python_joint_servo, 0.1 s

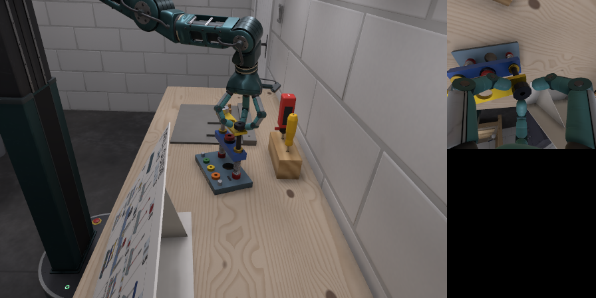R joints 29 62 29 22 -95 80, 589 -278 185, -9 -28 -95, -29 -91 30, 39, tips 0 -28 136, 24 14 136, -24 14 136. Torso joints 812. Base. Camera 500 -1008 547, 6 86 -51, 100 -4 4
arm.servo_j([0.498, 1.083, 0.504, 0.391, -1.661, 1.400])
arm.gripper.move(0.039)
arm.move_thumb(0.000, -0.028, 0.136)
arm.move_index(0.024, 0.014, 0.136)
arm.move_middle(-0.024, 0.014, 0.136)
torso.move(0.812)
base.move(0.000, 0.000, 0.000)

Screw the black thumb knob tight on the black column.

arm.servo_j([0.499, 1.100, 0.469, 0.310, -1.821, 0.911])
